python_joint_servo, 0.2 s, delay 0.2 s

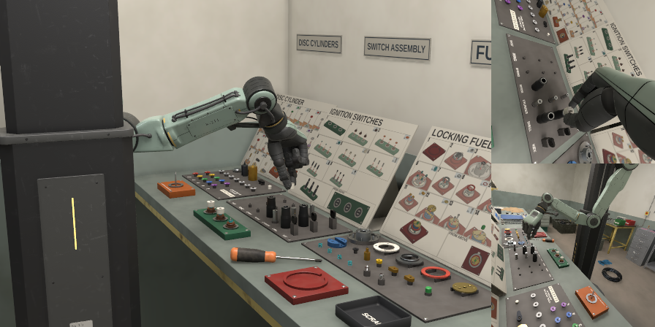R joints 109 14 98 28 -85 -64, 0 -546 950, -14 -15 -98, 71 -70 0, 5, tips 20 38 149, 21 73 151, 8 53 78, -13 50 69. Torso joints 757. Base. Camera -1456 63 1347, 92 -31 -22, -32 -95 -1
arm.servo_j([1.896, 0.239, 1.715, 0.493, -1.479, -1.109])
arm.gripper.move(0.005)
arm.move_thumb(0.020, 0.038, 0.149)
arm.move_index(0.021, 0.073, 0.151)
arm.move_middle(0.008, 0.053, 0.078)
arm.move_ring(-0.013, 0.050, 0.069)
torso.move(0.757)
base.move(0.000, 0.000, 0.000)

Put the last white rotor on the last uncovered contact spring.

arm.servo_j([1.842, 0.102, 1.904, 0.298, -1.399, -0.782])
arm.gripper.move(0.000)
arm.move_thumb(0.021, 0.047, 0.147)
arm.move_index(0.022, 0.065, 0.148)
arm.move_middle(0.008, 0.053, 0.079)
base.move(0.000, 0.000, -0.001)
